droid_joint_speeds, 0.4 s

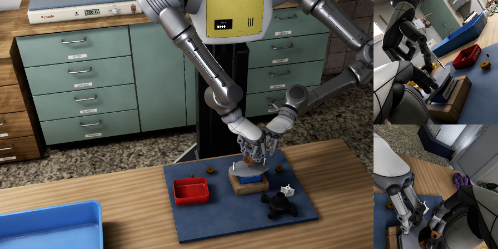R joints 106 35 -130 94 -122 5 -116, 603 -46 137, 1 0 -100, 63 78 0, 15, tips 16 35 133, 25 67 136, 8 65 135, -11 45 62. L joints 43 47 -86 111 -22 -34 85, 543 20 78, 30 -29 -91, -65 64 -42, 90, tips 10 2 134, 26 -104 136, 7 -105 135, -11 -43 71. Torso joints 741. Base. Camera 1642 -366 1061, -80 9 -59, 13 99 -3

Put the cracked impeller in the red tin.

[0.14, 0.02, -0.11, 0.06, 0.05, -0.08, 0.03, 1.00, -0.002, -0.001, 0.002, 0.000, 0.000, 0.000, 0.000, 0.000, 0.000, 0.000, 0.005, -0.002, 0.03, 0.02, -0.01, 0.05, 0.04, -0.03, -0.01, 0.24, 0.002, -0.017, -0.001, 0.000, 0.009, -0.003, -0.001, -0.019, 0.000, 0.000, 0.000, 0.000, 0.000, 0.000, 0.000, 0.000]
